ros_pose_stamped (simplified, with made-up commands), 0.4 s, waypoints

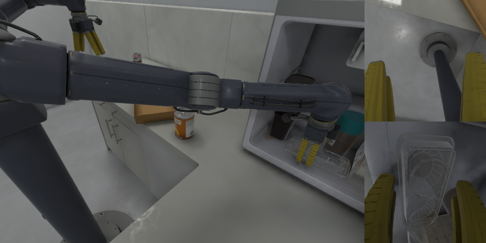R 727 -665 85, 28 -8 -96, 96 2 28, 89. L 392 301 295, 0 0 -100, 36 -93 0, 110. Camera 76 -684 553, 56 58 -59, 72 -69 0
right_pose: {position: {x: 0.7274, y: -0.6649, z: 0.0848}, orientation: {x: 0.697, y: 0.702, z: 0.071, w: 0.128}}
right_gripper: {position: 0.0895}
left_pose: {position: {x: 0.3922, y: 0.3015, z: 0.2950}, orientation: {x: 0.983, y: 0.185, z: -0.001, w: 0.000}}
left_gripper: {position: 0.1101}

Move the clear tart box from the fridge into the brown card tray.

right_pose: {position: {x: 0.7279, y: -0.6663, z: 0.0744}, orientation: {x: 0.699, y: 0.705, z: 0.051, w: 0.107}}
right_gripper: {position: 0.0888}
left_pose: {position: {x: 0.3923, y: 0.3016, z: 0.2949}, orientation: {x: 0.983, y: 0.185, z: -0.001, w: 0.000}}
